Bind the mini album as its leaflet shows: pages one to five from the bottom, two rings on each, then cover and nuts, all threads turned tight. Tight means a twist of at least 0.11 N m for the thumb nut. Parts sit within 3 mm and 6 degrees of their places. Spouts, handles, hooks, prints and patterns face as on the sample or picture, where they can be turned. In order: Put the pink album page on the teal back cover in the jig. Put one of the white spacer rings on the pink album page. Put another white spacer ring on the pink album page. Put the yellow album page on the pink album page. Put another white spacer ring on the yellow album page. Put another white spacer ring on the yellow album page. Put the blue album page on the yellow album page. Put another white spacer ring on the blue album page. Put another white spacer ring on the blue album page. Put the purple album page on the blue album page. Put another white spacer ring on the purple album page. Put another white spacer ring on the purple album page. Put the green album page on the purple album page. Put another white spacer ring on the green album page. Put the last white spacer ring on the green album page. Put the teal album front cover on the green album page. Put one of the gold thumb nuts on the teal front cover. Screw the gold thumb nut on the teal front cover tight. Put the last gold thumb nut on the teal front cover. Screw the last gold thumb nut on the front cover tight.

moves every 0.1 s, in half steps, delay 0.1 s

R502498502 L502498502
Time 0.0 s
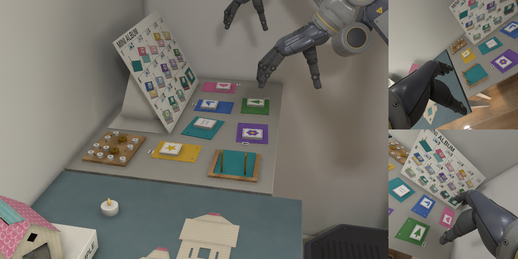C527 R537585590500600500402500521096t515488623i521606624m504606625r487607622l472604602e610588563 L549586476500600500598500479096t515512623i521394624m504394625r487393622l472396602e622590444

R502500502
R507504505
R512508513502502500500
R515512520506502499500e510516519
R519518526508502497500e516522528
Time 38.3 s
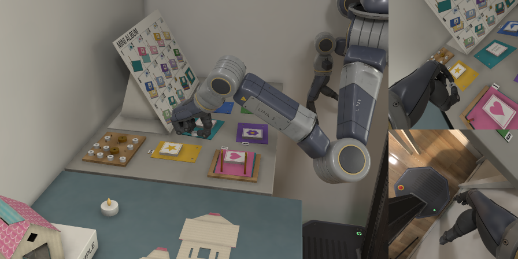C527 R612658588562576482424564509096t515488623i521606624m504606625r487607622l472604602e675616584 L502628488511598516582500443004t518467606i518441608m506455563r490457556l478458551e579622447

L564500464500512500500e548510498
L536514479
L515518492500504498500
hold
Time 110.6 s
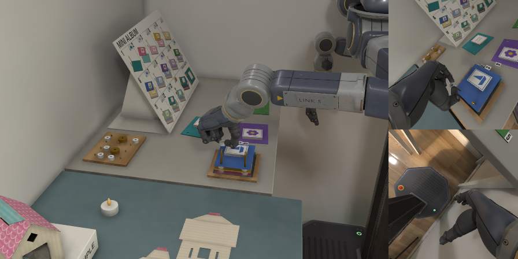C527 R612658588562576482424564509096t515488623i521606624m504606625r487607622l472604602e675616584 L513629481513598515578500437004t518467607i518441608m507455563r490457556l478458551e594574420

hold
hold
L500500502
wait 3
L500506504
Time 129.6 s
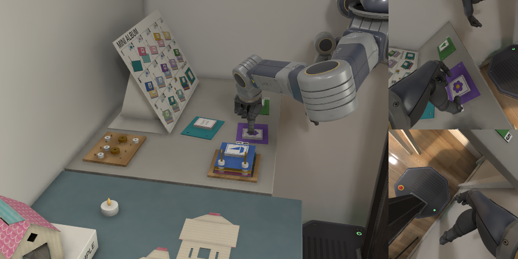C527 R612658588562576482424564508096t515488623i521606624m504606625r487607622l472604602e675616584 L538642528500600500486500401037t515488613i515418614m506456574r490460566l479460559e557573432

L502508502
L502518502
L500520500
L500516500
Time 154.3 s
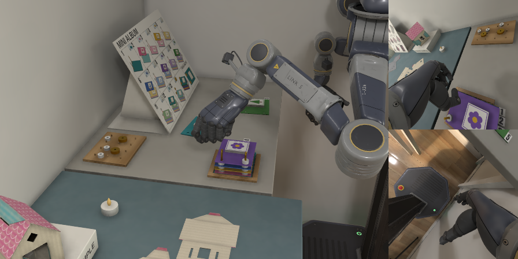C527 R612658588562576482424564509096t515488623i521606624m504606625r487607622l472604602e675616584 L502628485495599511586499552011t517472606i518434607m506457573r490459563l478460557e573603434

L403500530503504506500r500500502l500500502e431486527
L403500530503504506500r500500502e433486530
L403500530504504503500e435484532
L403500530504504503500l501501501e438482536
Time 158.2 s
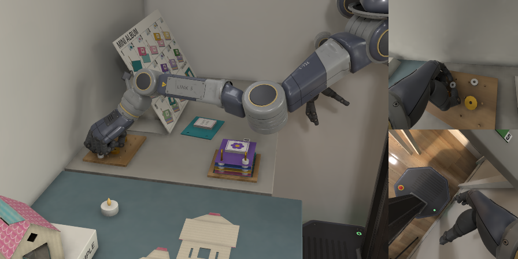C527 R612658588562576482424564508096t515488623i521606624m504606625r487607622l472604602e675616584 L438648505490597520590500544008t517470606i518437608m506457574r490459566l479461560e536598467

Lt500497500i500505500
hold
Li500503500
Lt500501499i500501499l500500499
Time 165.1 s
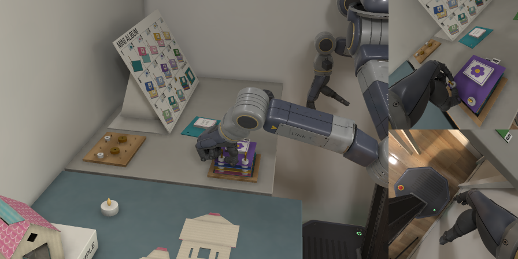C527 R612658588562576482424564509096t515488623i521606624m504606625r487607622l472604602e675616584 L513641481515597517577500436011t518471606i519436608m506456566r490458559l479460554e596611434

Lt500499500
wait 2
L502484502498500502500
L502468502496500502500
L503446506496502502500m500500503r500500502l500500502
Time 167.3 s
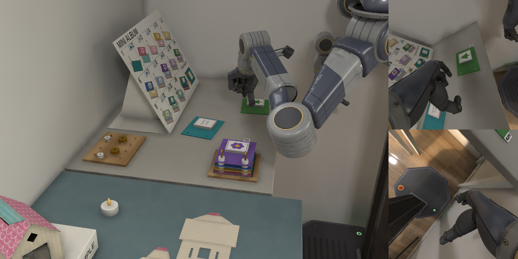C527 R612658588562576483424564508096t515488623i521606624m504606625r487607622l472604602e675616584 L538632557503600500511499401036t515488613i515418614m506456574r490460566l479461559e544604459

L536506598501528506500e445490591
L534506595503526506500e457490590
L531512587502524504500e468492583
L524524562502518502500e487504560
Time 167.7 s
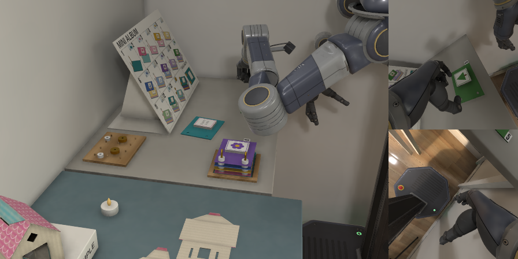C527 R612658588562576482424564508096t515488623i521606624m504606625r487607622l472604602e675616584 L545634578500600499490499400036t515488613i515418614m506456574r490460566l479461559e534602478

L515534536502510500500e502514532
L506536515502506500500
L502532504
L502518500
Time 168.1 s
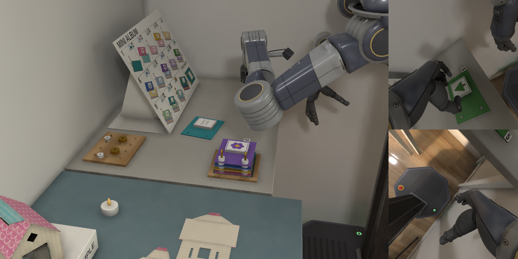C527 R612658588562576482424564508096t515488623i521606624m504606625r487607622l472604602e675616584 L547641584500600500484500401036t515488613i515418614m506456574r490460566l479461559e535605483

hold
hold
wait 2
L502498498
L501498496
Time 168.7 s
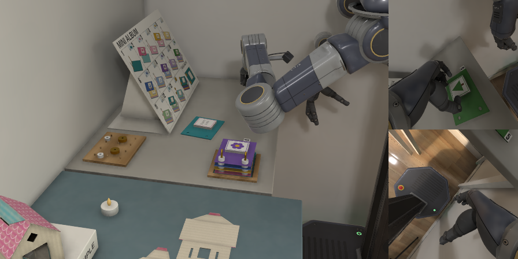C527 R612658588562576482424564508096t515488623i521606624m504606625r487607622l472604602e675616584 L547642584500600500485500401036t515488613i515418614m506456574r490460566l479461559e535605482

hold
hold
hold
L502510500
L502518500
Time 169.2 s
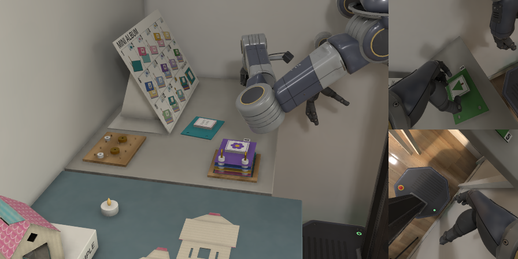C527 R612658588562576482424564508096t515488623i521606624m504606625r487607622l472604602e675616584 L547642583500600500485500401036t515488613i515418614m506456574r490460566l479461559e536606482

L502518500
L502516498
L502516498
L500514500
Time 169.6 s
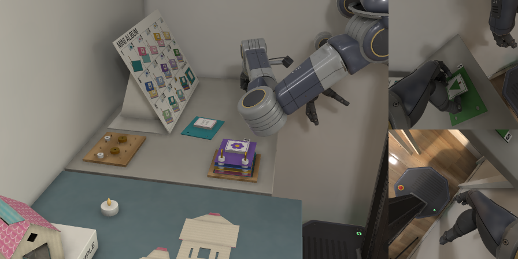C527 R612658588562576482424564508096t515488623i521606624m504606625r487607622l472604602e675616584 L547646583500600500485500401036t515488613i515418614m506456574r490460566l479461559e537608481

L500514500
L502514500
Lt500496495i500503494
L500514500t501495495i501504494
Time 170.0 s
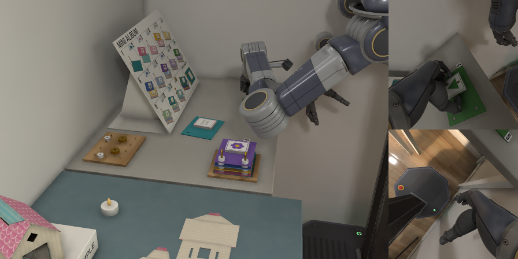C527 R612658588562576482424564509096t515488623i521606624m504606625r487607622l472604602e675616584 L547647583500600501485501401036t515489612i515418613m506456574r490460566l479461559e537608481

L500512500i501505495
Lt501495498i501505499
Lt500499500i500502500
Lt500496500i500504500m500500498r500500498l500500499
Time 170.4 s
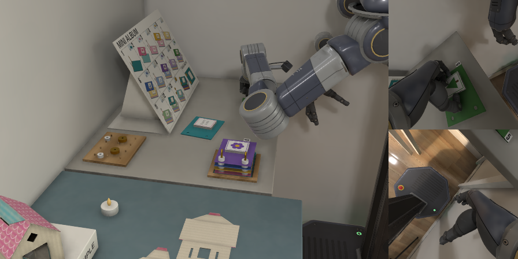C527 R612658588562576482424564508096t515488623i521606624m504606625r487607622l472604602e675616584 L547649583500600500484500401029t516483607i516422608m506456574r490460566l479461559e538609481

Lt500494500i501507499m500500497r500500497l500500497
Lm500500497l501500497
Lt500492498i501509498m500500497r500500497
Lm500500497r500500497l501499498
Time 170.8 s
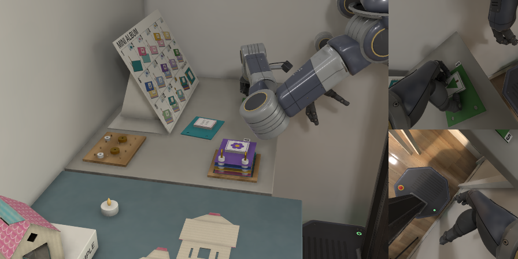C527 R612658588562576482424564508096t515488623i521606624m504606625r487607622l472604602e675616584 L547649583500600500485500401029t516483607i516423608m506456571r490460563l479461556e538609481

Lm500500497l500500498
Lm500500497r500500497l500500498
Lm500500497r500500497l500500498
L502500500
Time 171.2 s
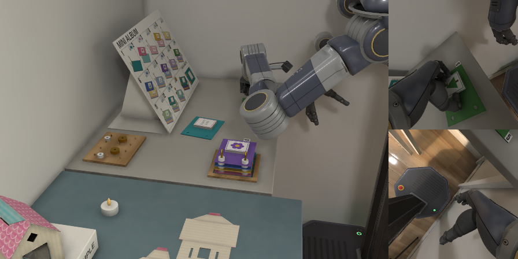C527 R612658588562576482424564508096t515488623i521606624m504606625r487607622l472604602e675616584 L547649583500600500485500401028t516482607i516423607m506456567r490460560l479460554e538609481

L502488500m500500497r500499497l500499498
L502472498
L499448492e482474498
L498434480m500499498r499499499l500499499e481466490
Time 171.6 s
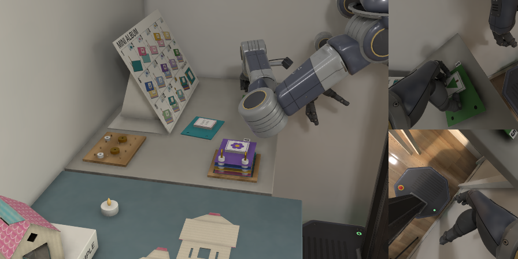C527 R612658588562576482424564508096t515488623i521606624m504606625r487607622l472604602e675616584 L547643583500600500485500401028t516482607i516423608m506456564r491459557l479460552e536606481

L490440453
L483456426
L476474406500502500500r500498499
L476486400498504500500e537498411
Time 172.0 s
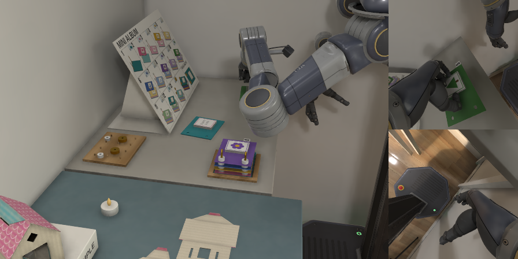C527 R612658588562576482424564508096t515488623i521606624m504606625r487607622l472604602e675616584 L543633568500600501484501401028t516482607i516423608m506455563r490458556l478459551e538603468

L475492398e546496414
L475492398500504500500e554498419
L476492400500504498500e557500424
L476492400e558496434
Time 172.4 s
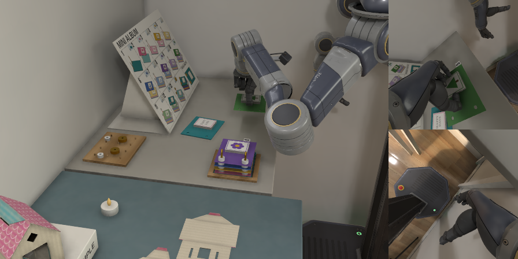C527 R612658588563576482424564508096t515488623i521606624m504606625r487607622l472604602e675616584 L537631546500600501482501402028t516482607i516423608m506455563r490457556l478459551e550603450

L475492398498502500500
L475492398498504500500
L474492401
L474492401498502500500e550488462
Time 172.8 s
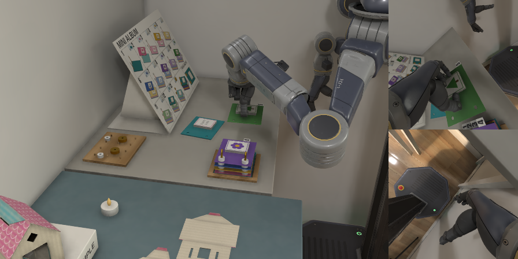C527 R612658588562576482424564508096t515488623i521606624m504606625r487607622l472604602e675616584 L531629523500600501480500402028t516482607i516423608m506455563r490457556l478459551e564603439

L474490401498504500500e546484464
L476490402e539484471
L479492410e532486478
L480496424500502498500e522488485
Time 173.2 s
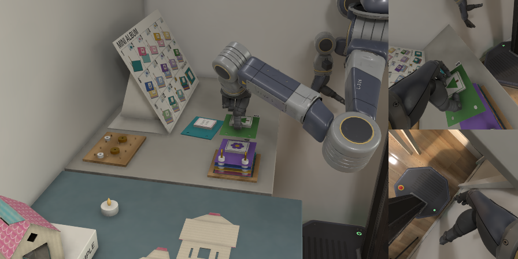C527 R612658588562576482424564509096t515488623i521606624m504606625r487607622l472604602e674616584 L525628502499600500478500402028t516482607i516423608m506455563r490457556l478459551e573600432

L488508453
L495518478
hold
hold
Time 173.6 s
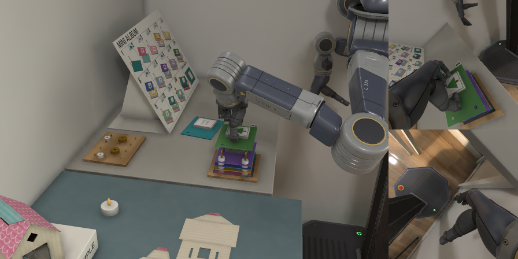C527 R612658588562576482424564509096t515488623i521606624m504606625r487607622l472604602e675616584 L524630495500600501477501403028t516482607i516423608m506455563r490457556l478459551e576600431

L502500502
hold
L502500502
L502504502
L502508502
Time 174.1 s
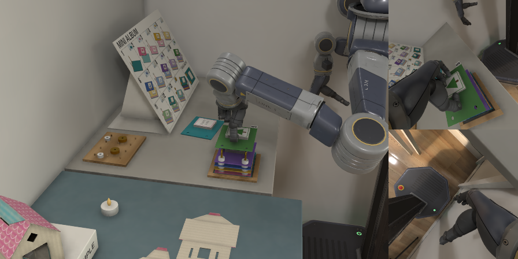C527 R612658588562576482424564509096t515488623i521606624m504606625r487607622l472604602e675616584 L524630495500600500477500403028t516482607i516423608m506455563r490457556l478459551e576600431

L502510502
L502510502
L502508500
L502508500
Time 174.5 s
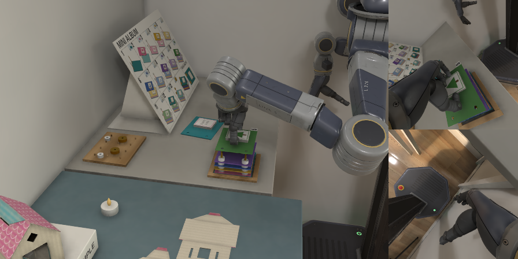C527 R612658588562576482424564509096t515488623i521606624m504606625r487607622l472604602e675616584 L524633495500600500477500403028t516482607i516423608m506455563r490457556l478459551e576602432

hold
hold
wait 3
L502498504
hold
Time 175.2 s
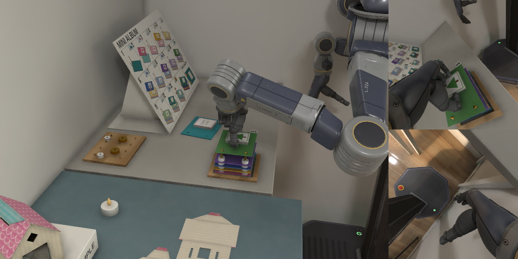C527 R612658588562576482424564509096t515488623i521606624m504606625r487607622l472604602e675616584 L524634495500600500477500403028t516482607i516423608m506455563r490457556l478459551e577602432

hold
hold
L500500500
L500504500
L502512502
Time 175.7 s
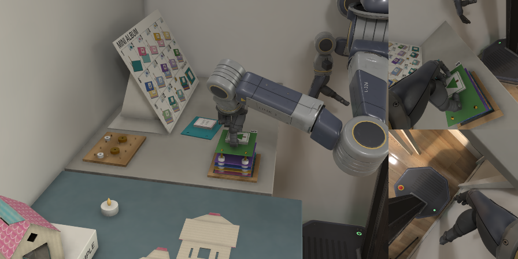C527 R612658588562576482424564509096t515488623i521606624m504606625r487607622l472604602e675616584 L524634495500600500477500403028t516482607i516423608m506455563r490457556l478459551e577602432

L502518502
L502518500
L502512500t500495499i501507498
Lt500498500i500502500
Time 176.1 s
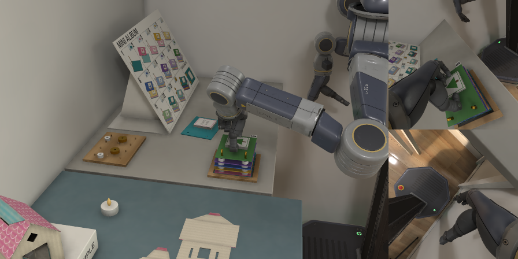C527 R612658588562576482424564509096t515488623i521606624m504606625r487607622l472604602e675616584 L524638495500600500477500403028t516482607i516423608m506455563r490457556l478459551e578604433

L500496502t500501500i500499500
L500492502t500502501i500498502
L502492502t499503502i499497504
L502490502t499504504i499497506
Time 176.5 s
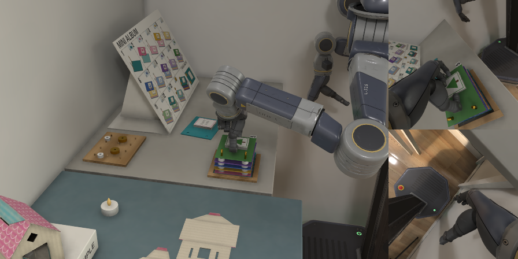C527 R612658588562576482424564509096t515488623i521606624m504606625r487607622l472604602e675616584 L524637495500600500477500403032t516484608i516420610m506455563r490457556l478459551e577604433

L502486500t499504505i499497505m500501505r500502504l500501502
L502482500t500503503i500499502m500501506r500501503l500502505e497486492
L502482502t500502502m500500507r500502507l500501504
L502488502m500500506r500500504
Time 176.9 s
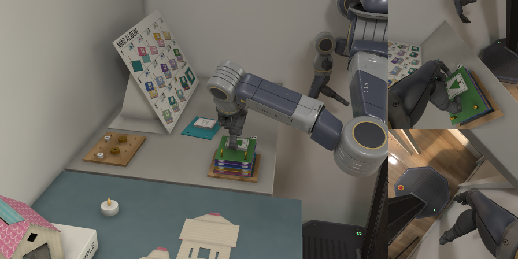C527 R612658588562576482424564509096t515488623i521606624m504606625r487607622l472604602e675616584 L524634495500600500478500403037t515489612i515417614m506456568r490458560l478460555e577601432

Lm500500505r500500504l501500502
Lm500501504r500500502
Lr500500502l500500502
L502496502r500500502l500500502
L502484502500500502500r500500502
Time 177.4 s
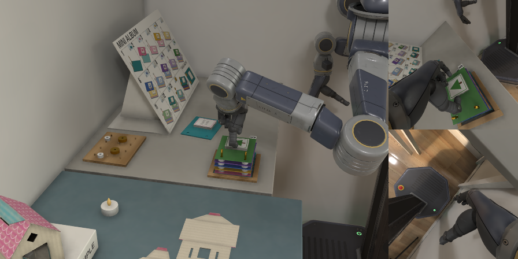C527 R612658588562576482424564509096t515488623i521606624m504606625r487607622l472604602e675616584 L524633495500600500477500403037t515489613i515418614m506457574r490459564l478460557e576601432

L496472502500498504500t501496496i501504494r500501502l501501502
L473466507500490504500t502488493i502512493r500501501
L444468517500482504500t502488494i502511495
L418484524500472504500t501491497i501510499e449482512
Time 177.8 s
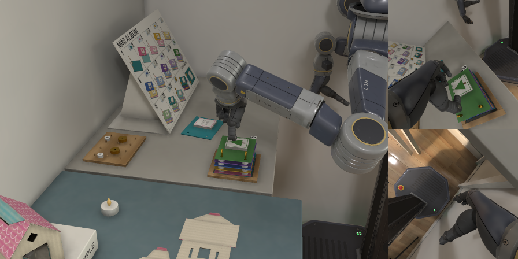C527 R612658588562576482424564509096t515488623i521606624m504606625r487607622l472604602e675616584 L519627496498600501482500402026t516482608i516425608m506457574r490460566l479461559e571599432

L403500528500468504500t501492499e448484517
L399506527499466506500t500497500i500501500e445488525
L399508529499464506500t500502499i501502498m500500499r500500499l500500499e447490529
L399508529499464506500t500502500i501502500m500499500r500501500l500499500e445488531
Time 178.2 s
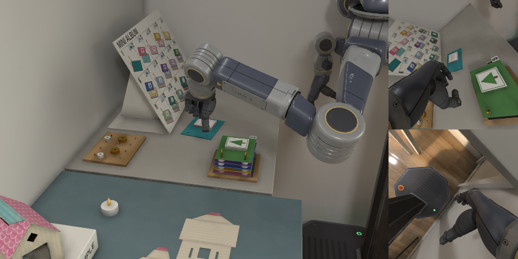C527 R612658588562576482424564509096t515488623i521606624m504606625r487607622l472604602e675616584 L498627502495600499507500400015t517474607i517432608m506457574r490460566l479461560e559595437

L399508529499466506500t500498500i500502500r499500500e446488535
L397508529499466506500m500500501r500500501l500500501e446486539
L397506529499464506500t500499499i500502499r500499500e445484543
L399506529499464506500t500497498i501505498m500500498r500500498l500500498e445482547
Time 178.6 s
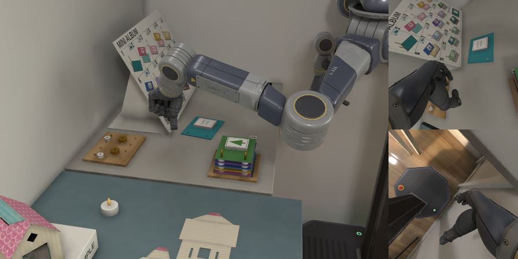C527 R612658588562576483424564509096t515488623i521606624m504606625r487607622l472604602e675616584 L475629508493600497532500405013t517473607i517434608m506456574r490460566l479461560e547592446

L399508529499466506500t500500499i500501500m499500500r500500499l500500499e446482555
L397508527497466506500t500497500i500502500m500500499r500500499l500500499e445478563
L399508527497466504500t500500501i499497501m500500501r500500501l500500501e446474571
L406514526497468504500e453478576
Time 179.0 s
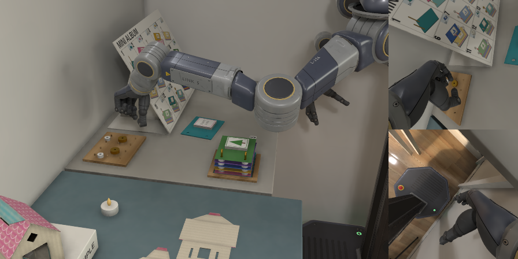C527 R612658588562576483424564509096t515488623i521606624m504606625r487607622l472604602e675616584 L452631514492599494556500417010t517472606i518436607m506457573r490460565l478461559e535587460

L418520522497472506500e461484575
L443532515499480504500
L469540508498488502500
L488540501498494502500
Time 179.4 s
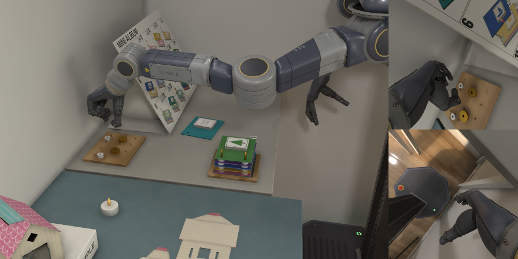C527 R612658588562576482424564508096t515488623i521606624m504606625r487607622l472604602e675615584 L436637518492599491570499428012t517472606i517434607m506456574r490460566l478461559e528585474

L498532500
L502518500
hold
hold
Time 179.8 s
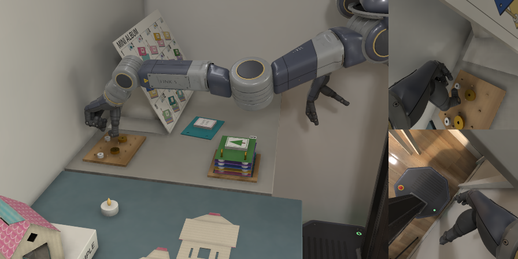C527 R612658588562576482424564508096t515488623i521606624m504606625r487607622l472604602e675615584 L435643518491599490571500429012t517472606i517434607m506456574r490460566l478461559e529587475

L502506500
L500514500
L500516500
L502514500
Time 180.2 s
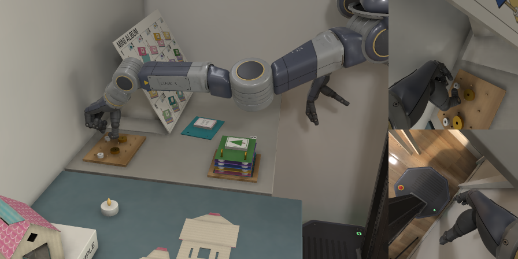C527 R612658588562576482424564508096t515488623i521606624m504606625r487607622l472604602e675615584 L435645518491599490571500429012t517472606i517434607m506456574r490460566l478461559e529588476

L502512500
L502510500
hold
L502500502
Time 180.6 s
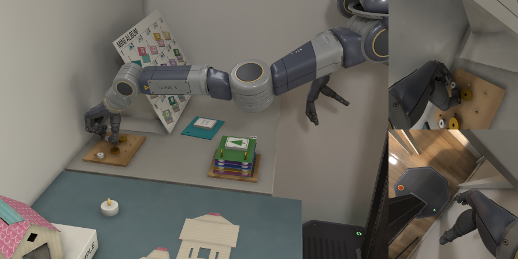C527 R612658588562576482424564508096t515488623i521606624m504606625r487607622l472604602e675615584 L435647518491599490571500429012t517472606i517434607m506456574r490460566l478461559e529589477

Lt500496500i500504500
Li500504501
Lt500496500
L504500500i500505500
